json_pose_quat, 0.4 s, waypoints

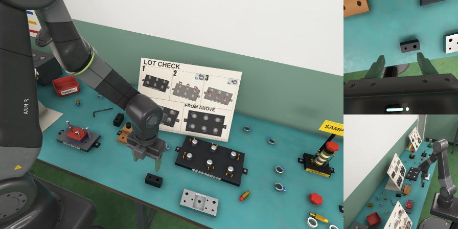R 335 -218 106, 1 1 -100, -10 -100 -1, 72. Base. Camera -40 -415 716, 70 23 -68, 36 -93 5
{"arm": {"position": [0.335, -0.218, 0.106], "rotation": [0.004, -0.999, 0.048, -0.002], "gripper": 0.072}, "base": [0.000, 0.000, 0.000]}

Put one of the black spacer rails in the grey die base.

{"arm": {"position": [0.331, -0.247, 0.063], "rotation": [0.002, -1.000, -0.012, -0.002]}}
